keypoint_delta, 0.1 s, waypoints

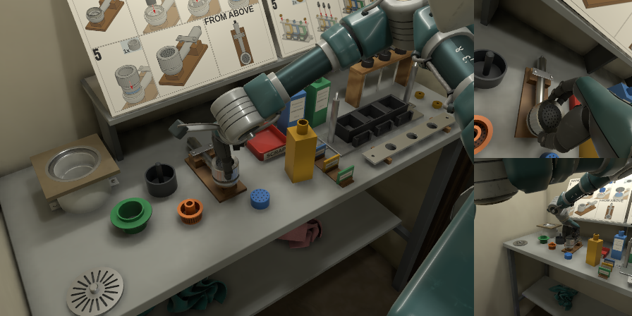R -44 602 677, 1 100 0, -18 0 98, 52, tips 15 13 125, 24 80 125, 6 80 125, -11 43 56, -22 41 51. Camera 680, -2 66 76, 100 3 0

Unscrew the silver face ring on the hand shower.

R503500501511500518483500478t500525496i498488499m500490498r500500500l501500501
